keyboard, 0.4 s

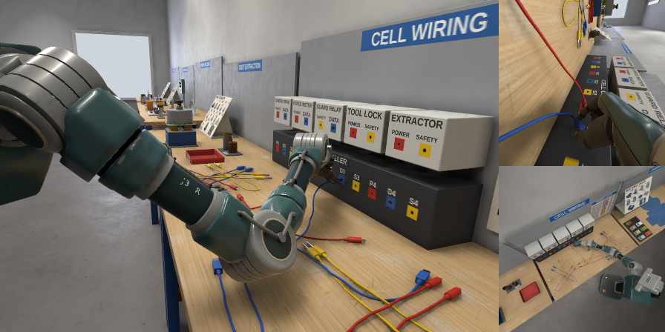R 245 269 893, 74 60 31, -32 -9 94, 2, tips 18 35 124, 23 59 126, 7 45 62, -10 43 56, -22 42 50. Base. Camera 339, 0 25 97, 100 -1 0

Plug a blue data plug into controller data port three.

> d7 w1 x2 thumb 0 5 -4 index 1 -6 -4
